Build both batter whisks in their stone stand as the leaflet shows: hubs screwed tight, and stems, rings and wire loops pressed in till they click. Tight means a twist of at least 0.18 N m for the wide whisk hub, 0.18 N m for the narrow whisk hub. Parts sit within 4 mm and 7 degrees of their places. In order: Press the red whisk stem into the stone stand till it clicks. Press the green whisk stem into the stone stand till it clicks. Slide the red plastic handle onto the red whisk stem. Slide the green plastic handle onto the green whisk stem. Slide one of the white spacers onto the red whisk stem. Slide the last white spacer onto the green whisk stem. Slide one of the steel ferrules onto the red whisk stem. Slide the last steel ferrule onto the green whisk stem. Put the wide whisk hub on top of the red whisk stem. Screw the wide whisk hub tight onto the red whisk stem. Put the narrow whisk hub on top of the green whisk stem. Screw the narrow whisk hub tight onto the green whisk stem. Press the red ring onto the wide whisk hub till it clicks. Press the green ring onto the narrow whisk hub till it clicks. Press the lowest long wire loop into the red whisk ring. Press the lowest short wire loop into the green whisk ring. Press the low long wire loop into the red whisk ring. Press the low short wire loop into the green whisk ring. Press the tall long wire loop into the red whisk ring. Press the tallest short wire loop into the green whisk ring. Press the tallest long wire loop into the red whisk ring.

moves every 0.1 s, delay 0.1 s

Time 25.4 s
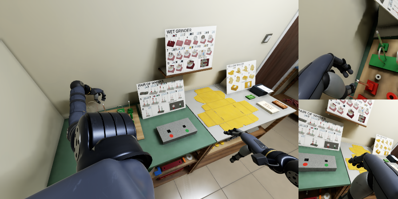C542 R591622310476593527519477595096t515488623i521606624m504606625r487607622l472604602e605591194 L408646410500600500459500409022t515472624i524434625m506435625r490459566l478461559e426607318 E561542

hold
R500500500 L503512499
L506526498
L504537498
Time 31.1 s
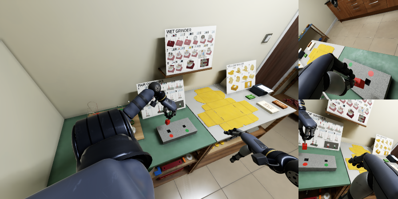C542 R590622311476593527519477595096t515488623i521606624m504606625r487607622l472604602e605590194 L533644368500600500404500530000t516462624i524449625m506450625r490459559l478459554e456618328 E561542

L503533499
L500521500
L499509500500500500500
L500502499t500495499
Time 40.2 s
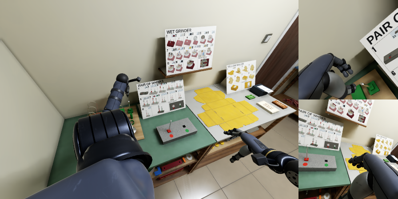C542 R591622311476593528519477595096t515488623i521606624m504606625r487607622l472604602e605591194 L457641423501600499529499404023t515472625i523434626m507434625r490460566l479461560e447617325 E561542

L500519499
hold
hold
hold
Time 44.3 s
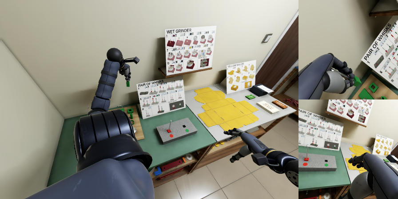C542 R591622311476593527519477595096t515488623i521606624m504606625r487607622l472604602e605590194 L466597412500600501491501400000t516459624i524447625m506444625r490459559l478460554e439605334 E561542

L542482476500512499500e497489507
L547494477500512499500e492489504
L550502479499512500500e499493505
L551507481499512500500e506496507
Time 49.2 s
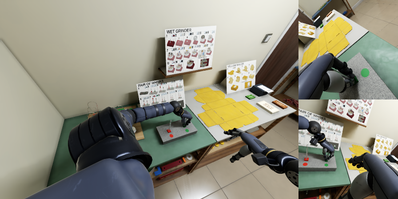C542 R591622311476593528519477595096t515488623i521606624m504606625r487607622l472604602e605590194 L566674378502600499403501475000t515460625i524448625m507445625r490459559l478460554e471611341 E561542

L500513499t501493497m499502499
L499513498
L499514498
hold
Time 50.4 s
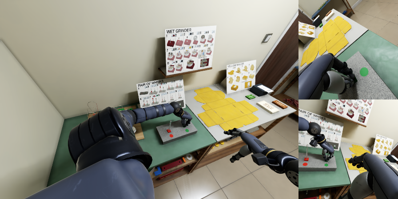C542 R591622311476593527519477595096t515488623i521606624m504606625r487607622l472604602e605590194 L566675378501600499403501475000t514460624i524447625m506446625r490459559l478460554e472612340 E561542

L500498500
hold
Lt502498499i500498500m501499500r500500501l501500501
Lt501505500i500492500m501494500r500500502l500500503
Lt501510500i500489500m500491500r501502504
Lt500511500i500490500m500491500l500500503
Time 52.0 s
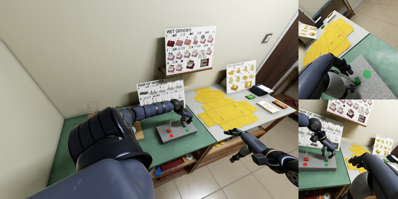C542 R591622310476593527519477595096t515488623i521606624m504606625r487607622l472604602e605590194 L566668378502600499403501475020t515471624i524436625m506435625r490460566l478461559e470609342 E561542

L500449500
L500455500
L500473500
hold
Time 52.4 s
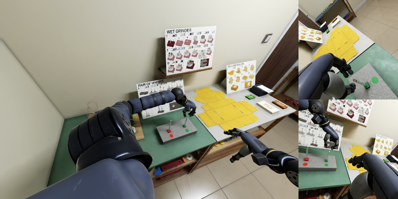C542 R591622311476593528519477595096t515488623i521606624m504606625r487607622l472604602e605590195 L566646378502600499403501475020t515471624i524436625m506435625r490460566l478461559e467602347 E561542

hold
hold
hold
Le505512491
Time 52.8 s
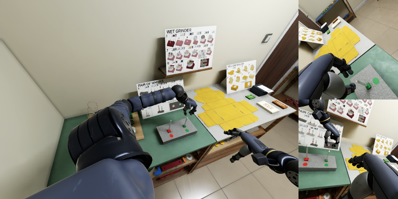C542 R591622311476593527519477595096t515488623i521606624m504606625r487607622l472604602e605590194 L566644378502600499403501475020t515471624i524436625m506435625r490460566l478461559e467602348 E561542

L501499499e511524483
Le514527479
L500500500e516525478
Le518524477
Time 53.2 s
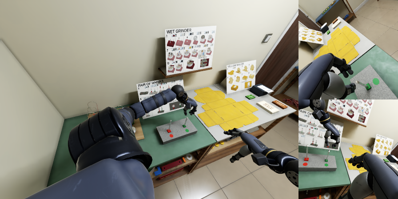C542 R591622311476593527519477595096t515488623i521606624m504606625r487607622l472604602e605591194 L566644377502600498403501475020t515471624i524436625m506435625r490460566l478461559e471610342 E561542

Le521522477
Le523520477
Le520515481
hold
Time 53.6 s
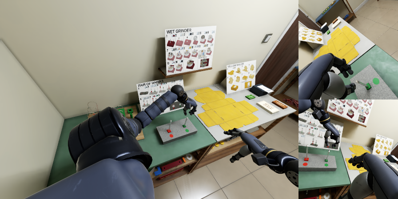C542 R591622311476593527519477595096t515488623i521606624m504606625r487607622l472604602e605590194 L566644378502600498403501475020t515471624i524436625m506435625r490460566l478461559e480619332 E561542

hold
hold
L488493501500499500500t500505500i500495500m500495500
L474487502500498500500t500508500i500492500m500493500
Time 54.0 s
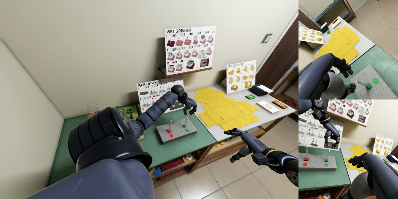C542 R591622311476593528519477595096t515488623i521606624m504606625r487607622l472604602e605590194 L566643378502600499403501475020t515471624i524436625m506435625r490460566l478461559e482621330 E561542

L459489503500496500500t500507500
L449493504500495500500e464503491
L445497504500495500500
L445500505500494501500
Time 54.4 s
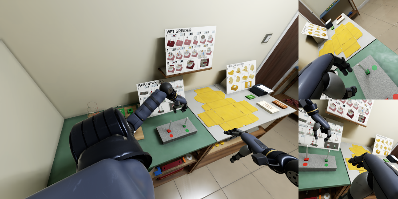C542 R591622311476593528519477595096t515488623i521606624m504606625r487607622l472604602e605591194 L547639379502600499405502469035t515478624i524428625m506429625r490460566l478461559e470622328 E561542

L445502505500494501500
L445503505499494501500
L445503505499493501500e470501479
L444503504500493500500
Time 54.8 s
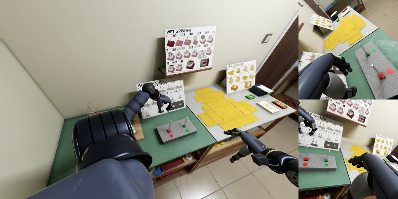C542 R591622311476593528519477595096t515488623i521606624m504606625r487607622l472604602e605591194 L523640381502600499408501460035t515478624i524428625m506429625r490460566l478461559e453622321 E561542

L444503504500493500500
L445503505500493501500
L445504505500493501500
L445504505500492501500
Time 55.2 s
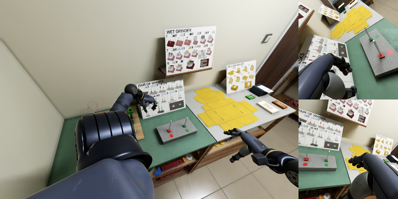C542 R591622311476593528519477595096t515488623i521606624m504606625r487607622l472604602e605591195 L498641383502600500413502450035t515478624i524428625m506428625r490460566l478461559e441622311 E561542

L445503505500492501500
L445503505500492501500e486497484
L445503504500493501500e488497486
L445503504500493501500
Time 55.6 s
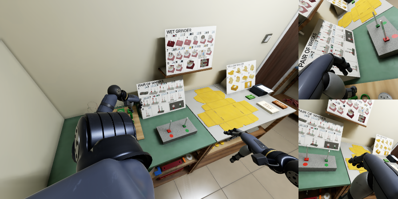C542 R591622311476593528519477595096t515488623i521606624m504606625r487607622l472604602e605591195 L474643386501600500420501440035t515478624i524428625m506429625r490460566l478461559e433620303 E561542

L445504504500493501500
L445504505500493500500
L445504505500493500500
L446505505500493501500
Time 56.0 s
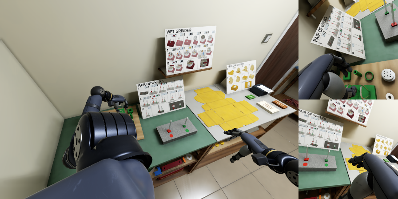C542 R591622311476593528519477595096t515488623i521606624m504606625r487607622l472604602e605590195 L449644388501600500427501432035t515478624i524428625m506428625r490460566l478461559e427618298 E561542

L446508505500494501500
L447512505500494501500
L450519504500495501500
L455525503500495501500
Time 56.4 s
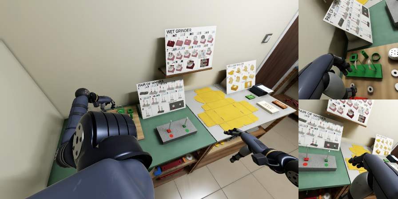C542 R591622311476593528519477595096t515488623i521606624m504606625r487607622l472604602e605590194 L426649390501600500433501426035t515478624i524428625m506428625r490460566l478461559e423614298 E561542

L471530502
L487530501500498501500
L497519501
L500506500
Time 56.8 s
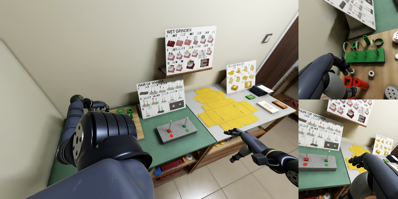C542 R591622311476593528519477595096t515488623i521606624m504606625r487607622l472604602e605591194 L415661390501600500437500423035t515478624i524428625m506429625r490460566l478461559e423613300 E561542

hold
hold
L500512499
L501524499
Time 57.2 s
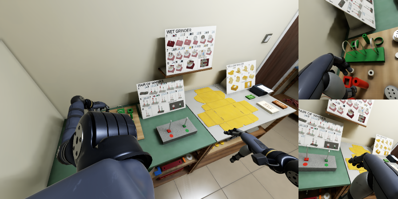C542 R591622311476593528519477595096t515488623i521606624m504606625r487607622l472604602e605591195 L415662391500600500437500423035t515478624i524428625m506428625r490460566l478461559e423613300 E561542

L501524500
L501517500
L500508500
L500502499
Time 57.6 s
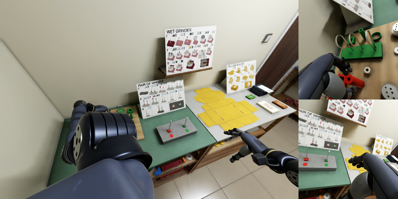C542 R591622310476593527519477595096t515488623i521606624m504606625r487607622l472604602e605590194 L415671390500600500437500423035t515478624i524428625m506428625r490460566l478461559e425615301 E561542

hold
hold
Lt500496500i500503500m500503500
Lt500495500i500504500m500504500
Lm500504500
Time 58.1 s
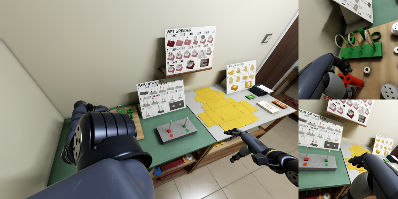C542 R591622311476593528519477595096t515488623i521606624m504606625r487607622l472604602e605590194 L415671390500600500437500423032t515477624i524429625m506430625r490460566l478461559e426615301 E561542

Lt500496500i500504500m500504500
Lt500497500i500504500m500504500
Lt500497500m500504500
Lt500497500i500504500m500504500
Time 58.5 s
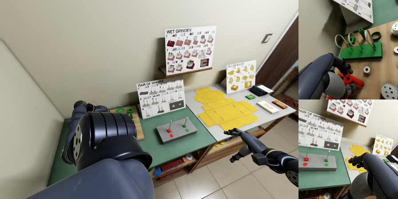C542 R591622311476593528519477595096t515488623i521606624m504606625r487607622l472604602e605590194 L415671390500600500437500423022t515472624i524434625m506435625r490460566l478461559e426615301 E561542

Lt500496500i500504500m500504500
Lt500499500m500505500
Li500499500m501500500
Lt500494499i499501500m500501499r500500499
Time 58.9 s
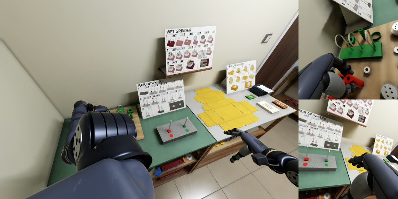C542 R591622311476593528519477595096t515488623i521606624m504606625r487607622l472604602e605590195 L415671390500600500437500423018t515471625i524437625m506439626r490460566l478461559e426615301 E561542

Lt501488497i499504499m500503498r500500497l501500497
L500498500t501487497m499505498
L500488500t501489497i499506498m499506498r500500497
L501476500t501489497i499507498m500507498r500500497l501499498
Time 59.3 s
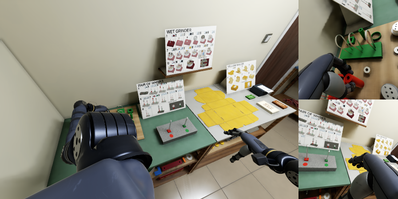C542 R591622311476593527519477595096t515488623i521606624m504606625r487607622l472604602e605590194 L415670390500600500437500423016t515469624i524437625m506438625r490460563l479461557e426615301 E561542

L503463499t501488497r500500497l501499498
L506454498r500500497l500500498
L517452496r500500497l500500498e495497493
L529457494t501486496i499507498m499507497l500500498
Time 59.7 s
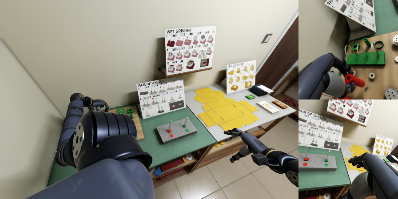C542 R591622311476593527519477595096t515488623i521606624m504606625r487607622l472604602e605591195 L418653390500600500437500423016t515469624i524437625m507439625r490460560l479460554e422612299 E561542

L539464493r500499497l500499498
L545470492l500499498
L548476491500501499500
L550480490r499499499l500499499
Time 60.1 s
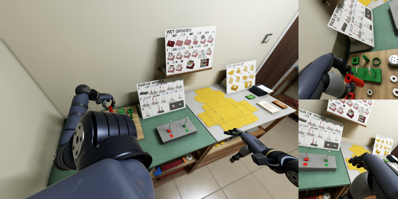C542 R591622311476593527519477595096t515488623i521606624m504606625r487607622l472604602e605591194 L435638387500600500437500423016t515469624i524438625m506439625r491459557l479459552e422614295 E561542

L552483490
L552486490
L552487490499501500500r500498499
L553487490
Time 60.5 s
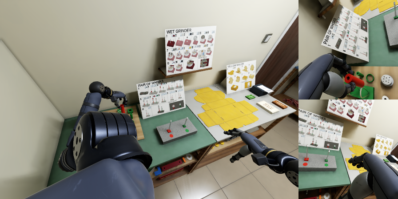C542 R591622311476593527519477595096t515488623i521606624m504606625r487607622l472604602e605591195 L458631382500600500436500423016t515469624i524438625m506439625r490458556l478458551e426617295 E561542

L553487490
L553487490500501499500
L553487490e516505520
L553487490e518504524
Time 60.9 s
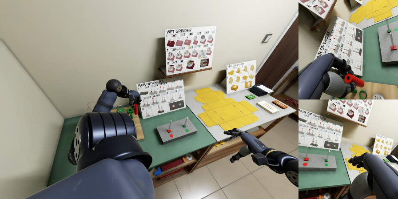C542 R591622311476593527519477595096t515488623i521606624m504606625r487607622l472604602e605591195 L481626378500600500435500424016t515469624i524438625m506439625r490457556l478458551e430619301 E561542

L553487490e518502527
L553487490500501500500e520499530
L553488490
L553491490
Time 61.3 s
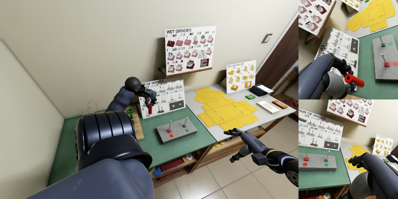C542 R591622311476593528519477595096t515488623i521606624m504606625r487607622l472604602e605591194 L505620373500600500435500424016t515469624i524438625m506439625r490457556l478458551e438619313 E561542

L554494490
L553498490500501499500
L547510491
L539521492
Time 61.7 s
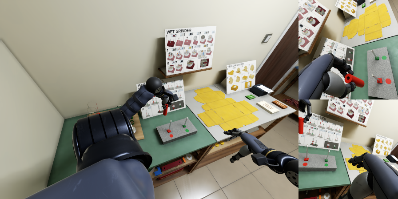C542 R591622311476593527519477595096t515488623i521606624m504606625r487607622l472604602e605591194 L528619369500600500434500425016t515469624i524438625m506439625r490457556l478458551e450618326 E561542

L523527494
L508526498
L500517499
Lt500486495
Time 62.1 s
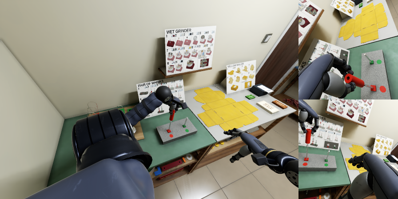C542 R591622311476593528519477595096t515488623i521606624m504606625r487607622l472604602e605591195 L536630367500600500434500425016t515469624i524438625m506439625r490457556l478458551e455621325 E561542

hold
hold
L500501500501500499500
L499503500501500498500
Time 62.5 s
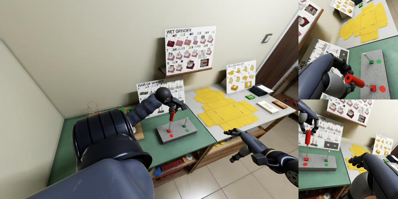C542 R591622311476593528519477595096t515488623i521606624m504606625r487607622l472604602e605591194 L536630367501600500434500425015t515469624i524437625m506439625r490457556l478458551e455621324 E561542

L499504500
L500504500
L500505500
L500507499
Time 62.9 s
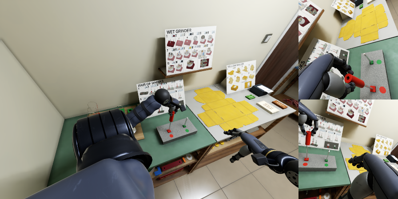C542 R591622311476593528519477595096t515488623i521606624m504606625r487607622l472604602e605591194 L536632368502600501434502425015t515469624i524437625m506439625r490457556l478458551e454622322 E561542

L500510499
L500516500
L500529500
L500541500
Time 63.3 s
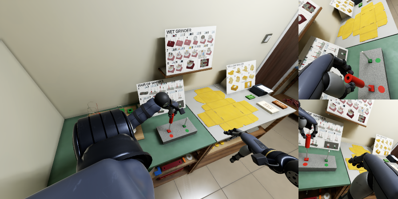C542 R591622311476593528519477595096t515488623i521606624m504606625r487607622l472604602e605591195 L536638368502600501434502425015t515469624i524437625m506439625r490457556l478458551e453623320 E561542

L500545500
L500544500
L500532500
L500520500
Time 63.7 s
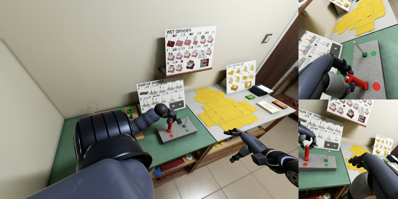C542 R591622311476593528519477595096t515488623i521606624m504606625r487607622l472604602e605591195 L536657367502600500434501425016t515469624i524438625m506439625r490457556l478458551e451626312 E561542

L500511500
L500506500
L500502500
L500501500
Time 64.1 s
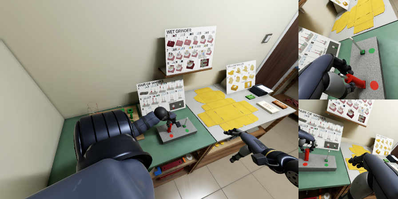C542 R591622311476593528519477595096t515488623i521606624m504606625r487607622l472604602e605591195 L536661367502600501434502425016t515469624i524438625m506439625r490457556l478458551e450627310 E561542

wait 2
Lt500490497i499505498m500505498
Lt500497499i500502499m500502499
Lt500501500i500499500m500499500
Lt500502500i500498500m500498500
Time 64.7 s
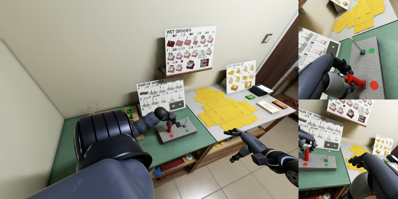C542 R591622311476593528519477595096t515488623i521606624m504606625r487607622l472604602e605591194 L536662367502600501434502425017t515470624i524438625m506439625r490457556l478458551e450627309 E561542

Lt500503500i500496500m500496500
Lt500504500i500495500m500496500
Lt500505500i500494500m500493500r500502504l501502502
Lm500494500r500501503l500502505
Lr500502507l500501504
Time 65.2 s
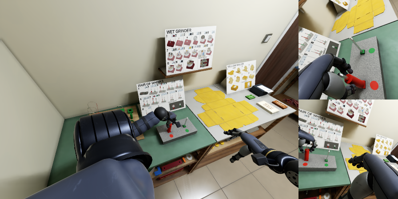C542 R591622311476593528519477595096t515488623i521606624m504606625r487607622l472604602e605591194 L536662367502600501434502425027t515475624i524432625m506433625r490457557l478459551e450627309 E561542

Lr500500504l500501503
Lr500500504l500500502
L500499500r500500502
L500497500r500500502l501500502
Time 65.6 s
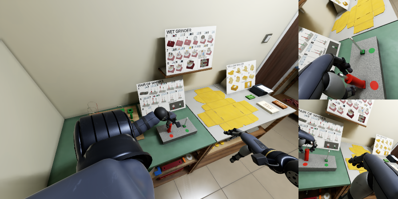C542 R591622311476593528519477595096t515488623i521606624m504606625r487607622l472604602e605591194 L536662367502600501434502425032t514477624i524430625m506429625r490459563l478461556e450627310 E561542

L500485500r500500502l501500502
L498472501r500500502
L491461504500496500500r500501501l500500502
L482458507500492500500r500501501
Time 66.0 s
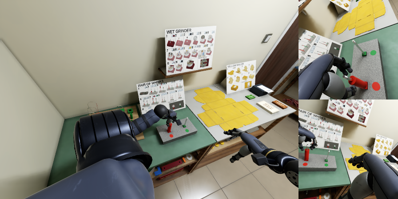C542 R591622311476593528519477595096t515488623i521606624m504606625r487607622l472604602e605591194 L536655368502600501434502425032t514477624i524430625m506429625r490459565l479461558e450626312 E561542

L468466511499490500500
L456479514499488501500
L449490515500487501500
L447498514500486501500
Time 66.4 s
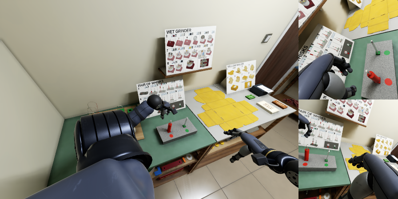C542 R591622311476593528519477595096t515488623i521606624m504606625r487607622l472604602e605591194 L523641372502600501446502416032t514477624i524430625m506429625r490460566l479461560e445623313 E561542

L447504513500485501500
L448507513500485501500
L448509514500485501500
L449511516499485500500
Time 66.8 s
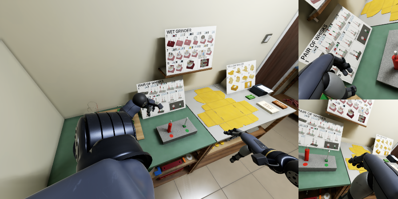C542 R591622311476593528519477595096t515488623i521606624m504606625r487607622l472604602e605591195 L500641378501600501465501406032t514477624i524430625m506429625r490460566l479461560e436622303 E561542

L451513519499485500500
L453514523500485501500
L457517528500486501500
L462521532500487501500
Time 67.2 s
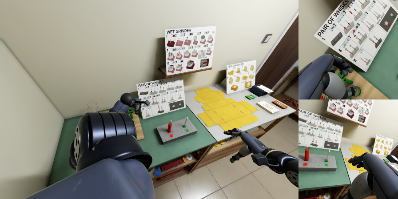C542 R591622311476593528519477595096t515488623i521606624m504606625r487607622l472604602e605591195 L478647387501600500488500401032t514477624i524430625m506429625r490460566l479461560e432621298 E561542

L470526535500488501500
L478530534500489501500
L488532523501492501500
L496531511501496501500
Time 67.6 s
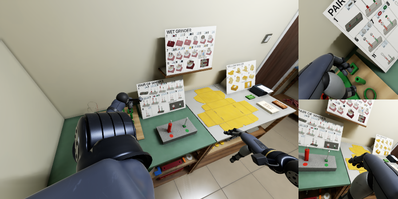C542 R591622311476593528519477595096t515488623i521606624m504606625r487607622l472604602e605591194 L464658401501600499506499400032t514477624i524430625m506429625r490460566l479461560e436622303 E561542

L500519503
hold
hold
hold
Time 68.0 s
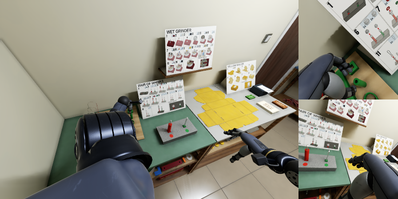C542 R591622311476593528519477595096t515488623i521606624m504606625r487607622l472604602e605591194 L463666404500600500510500400032t514477624i524430625m506429625r490460566l479461560e439623304 E561542

L502513500
L502524501
L501524501
L501517500
